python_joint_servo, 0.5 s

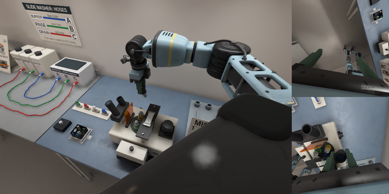R joints 97 41 -90 80 -92 91 2, 534 -290 226, -6 -4 -100, 59 -81 0, 32. L joints 113 68 -76 121 108 -109 56, 348 326 405, 0 0 -100, 0 -100 0, 110. Torso joints 503. Base. Head -32 44. Camera 102 -44 652, 61 -38 -69, -53 -85 0
right.servo_j([1.701, 0.719, -1.565, 1.390, -1.608, 1.596, 0.037])
right.gripper.move(0.032)
left.servo_j([1.972, 1.186, -1.323, 2.103, 1.877, -1.900, 0.976])
left.gripper.move(0.110)
torso.move(0.503)
base.move(0.000, 0.000, 0.000)
head.move(-0.559, 0.768)

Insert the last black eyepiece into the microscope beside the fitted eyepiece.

right.servo_j([1.759, 0.292, -1.570, 0.942, -1.575, 1.741, -0.020])
right.gripper.move(0.000)
left.servo_j([1.973, 1.186, -1.322, 2.105, 1.878, -1.900, 0.978])
head.move(-0.561, 0.770)
